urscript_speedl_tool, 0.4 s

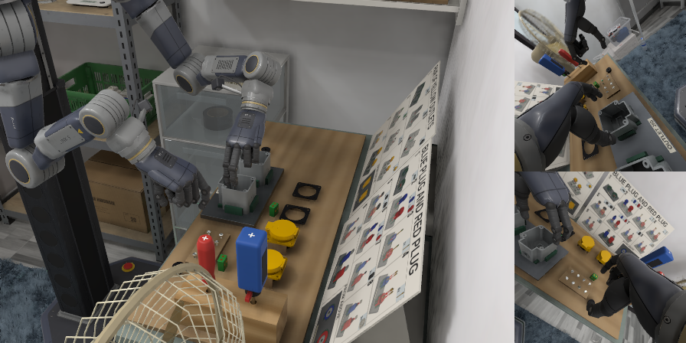R -156 591 775, 3 100 5, 98 -2 -21, 45, tips 15 5 123, 15 85 121, 6 43 74, -10 40 66, -22 39 60. L -49 617 936, -2 100 -7, 33 8 94, 83, tips 15 2 124, 24 -95 126, 6 -96 126, -10 -40 66, -21 -39 60. Base. Camera 743, -1 55 83, 100 1 0

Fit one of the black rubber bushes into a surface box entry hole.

speedl(in_tool([-0.119, -0.017, 0.169, 0.08, 0.19, -0.31]), a=5) # right
rq_move(190) # right
set_thumb([0.003, 0.029, -0.029]) # right
set_index([0.002, -0.019, -0.014]) # right
set_middle([0.000, 0.000, 0.000]) # right
set_ring([0.000, 0.000, 0.000]) # right
set_little([0.000, 0.000, 0.000]) # right
speedl(in_tool([-0.042, 0.005, -0.046, 0.70, -0.10, 0.12]), a=5) # left
rq_move(35) # left
set_thumb([0.000, 0.000, 0.000]) # left
set_index([0.000, 0.000, 0.000]) # left
set_middle([0.000, 0.000, 0.000]) # left
set_ring([0.000, 0.000, 0.000]) # left
set_little([0.000, 0.000, 0.000]) # left
set_base([0.000, 0.000, 0.000])
